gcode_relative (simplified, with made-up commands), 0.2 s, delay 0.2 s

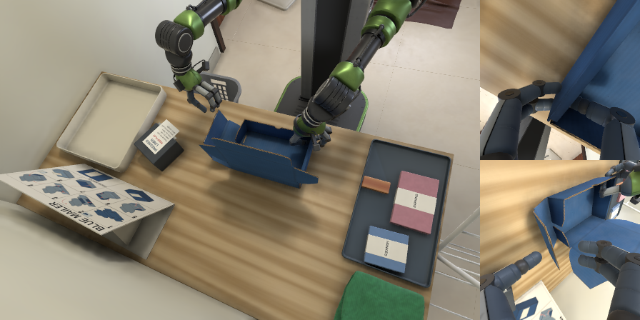R 511 -197 150, 29 59 -75, 0 79 62, 50, tips 0 -34 131, 12 33 132, -12 32 132. L 458 116 28, 0 12 -99, 51 -85 -11, 4, tips 0 12 126, 12 -6 132, -12 -13 126. Base. Camera 856 230 884, -28 -33 -90, -43 88 -19

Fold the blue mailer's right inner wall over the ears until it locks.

T1 G91 G1 X9.2 Y-19.7 Z-16.6 A2.8 B-1.5 C0.5 S50.4
T2 G91 G1 X0.0 Y0.0 Z0.0 A0.0 B0.0 C0.0 S0.0
